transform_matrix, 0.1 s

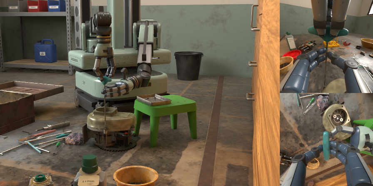R 634 -360 342, 0 0 -100, -34 94 0, 11, tips 0 -15 145, 12 14 146, -12 13 146. L 631 -353 276, 34 -93 -11, -94 -34 0, 1, tips 0 10 145, 12 -8 147, -12 -8 147. Camera 1989 -900 585, -87 45 -21, 46 89 0
right matrix: -0.941 -0.339 -0.003 0.634 -0.339 0.941 0.003 -0.360 0.001 0.004 -1.000 0.342; gripper: 0.011; thumb: 0.000 -0.015 0.145; index: 0.012 0.014 0.146; middle: -0.012 0.013 0.146
left matrix: 0.036 -0.940 0.340 0.631 -0.100 -0.342 -0.934 -0.353 0.994 -0.001 -0.106 0.276; gripper: 0.001; thumb: 0.000 0.010 0.145; index: 0.012 -0.008 0.147; middle: -0.012 -0.008 0.147

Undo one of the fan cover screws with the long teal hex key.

right matrix: -0.947 -0.322 -0.003 0.634 -0.322 0.947 0.004 -0.359 0.002 0.004 -1.000 0.347; gripper: 0.013; thumb: 0.000 -0.017 0.145; index: 0.012 0.016 0.146; middle: -0.012 0.015 0.146
left gripper: 0.000; thumb: 0.000 0.005 0.143; index: 0.012 -0.004 0.145; middle: -0.012 -0.004 0.145
